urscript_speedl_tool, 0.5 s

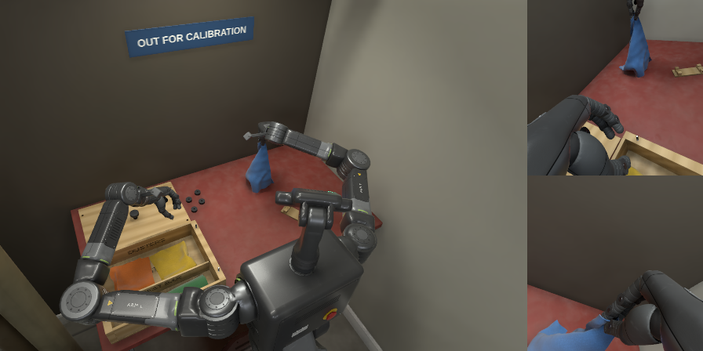R 71 894 1131, -1 96 28, -21 -28 94, 0, tips 14 39 126, 24 47 125, 6 52 126, -10 43 56, -22 42 51. L -232 932 758, 42 91 -8, -21 1 -98, 30, tips 15 -24 124, 24 -69 125, 6 -70 125, -10 -40 66, -22 -39 60. Base. Camera 2026, 6 69 72, 100 -9 0

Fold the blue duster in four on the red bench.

speedl(in_tool([-0.004, 0.000, -0.120, -0.13, 0.13, -0.20]), a=5) # right
rq_move(255) # right
set_thumb([0.000, 0.000, 0.000]) # right
set_index([0.000, 0.000, 0.000]) # right
set_middle([0.000, 0.000, 0.000]) # right
set_ring([0.000, 0.000, 0.000]) # right
set_little([0.000, 0.000, 0.000]) # right
speedl(in_tool([0.057, -0.051, 0.004, 0.23, 0.25, -0.23]), a=5) # left
rq_move(175) # left
set_thumb([0.000, 0.000, 0.000]) # left
set_index([0.000, 0.000, 0.000]) # left
set_middle([0.000, 0.000, 0.000]) # left
set_ring([0.000, 0.000, 0.000]) # left
set_little([0.000, 0.000, 0.000]) # left
set_base([0.000, 0.000, 0.000])
